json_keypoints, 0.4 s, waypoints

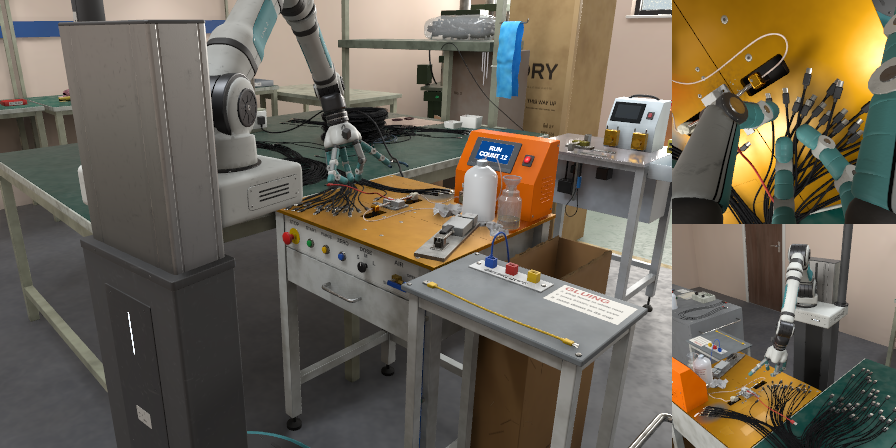R 599 133 878, 1 -31 -95, 7 95 -31, 26, tips 0 -21 147, 112 -37 130, 12 17 146, -12 17 146, -113 -36 129. Base. Camera -571 -832 1277, 71 62 -33, 66 -75 -1
{"arm": {"points": [598.2, 170.1, 992.7, 597.3, 111.4, 885.5, 600.5, 155.1, 871.4], "thumb": [0.0, -21.2, 146.5], "index": [111.8, -36.5, 130.1], "middle": [12.2, 16.9, 146.2], "ring": [-12.3, 17.0, 146.2], "little": [-112.6, -36.3, 129.3]}, "base": [0.0, 0.0, 0.000]}

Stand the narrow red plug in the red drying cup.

{"arm": {"points": [711.9, 186.2, 936.6, 706.8, 97.0, 853.2, 713.3, 134.0, 826.1], "thumb": [0.0, -20.4, 146.0], "index": [113.3, -37.1, 129.0], "middle": [12.3, 17.4, 146.1], "ring": [-12.3, 17.4, 146.1], "little": [-112.7, -36.2, 129.2]}}
